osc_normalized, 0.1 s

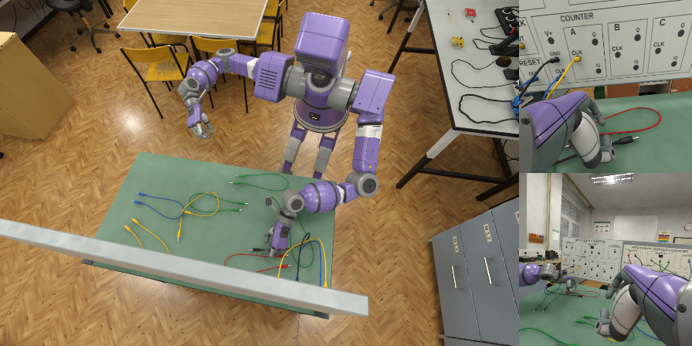R 374 -345 231, 22 62 -75, 88 20 42, 10, tips 18 29 106, 18 65 108, 7 43 74, -10 40 66. L 652 17 46, 32 -38 -87, -88 -45 -13, 10, tips 18 -29 106, 18 -65 108, 6 -43 74, -10 -41 66. Base. Camera 844 119 1018, -43 -23 -87, -41 91 -4

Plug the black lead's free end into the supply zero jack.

[0.000, 0.000, 0.000, 0.000, 0.000, 0.000, 0.80, 0.000, 0.000, 0.000, 0.000, 0.000, 0.000, 0.000, 0.000, 0.000, 0.000, 0.000, 0.000, 0.024, -0.050, -0.035, 0.000, 0.000, -0.021, 0.81, 0.000, 0.000, 0.000, 0.000, 0.000, 0.000, 0.000, 0.000, 0.000, 0.000, 0.000, 0.000, 0.000, 0.000, 0.000]
